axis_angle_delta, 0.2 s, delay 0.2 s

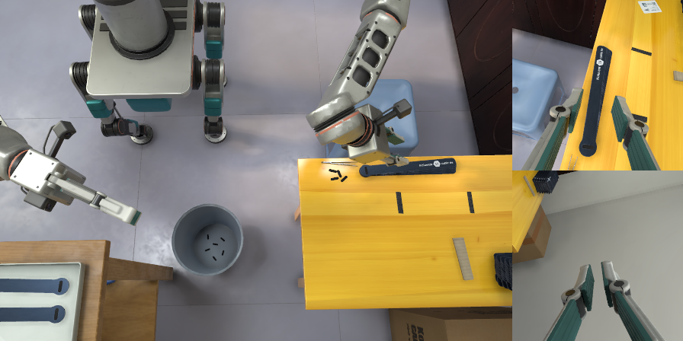R 645 119 885, 43 91 0, 0 0 100, 13. L 480 654 714, -3 69 -72, 100 5 0, 40. Camera 756 334 1478, -29 0 -96, 2 100 0

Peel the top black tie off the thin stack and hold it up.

left position: 0.2 0.5 -4.6; rotation: -0.99 -0.03 0.17 4.9
